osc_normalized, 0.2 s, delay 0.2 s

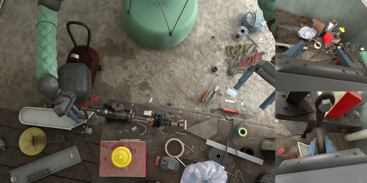R 877 -273 481, 48 60 -64, 80 1 61, 23. L 708 376 755, 79 -45 -42, -37 -89 25, 110. Camera 927 19 1501, -21 -4 -98, -18 98 0

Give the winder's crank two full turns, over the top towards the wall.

[-0.207, -0.003, 0.007, 0.000, 0.000, 0.000, 0.63, 0.000, 0.000, 0.000, 0.000, 0.000, 0.000, -1.00]
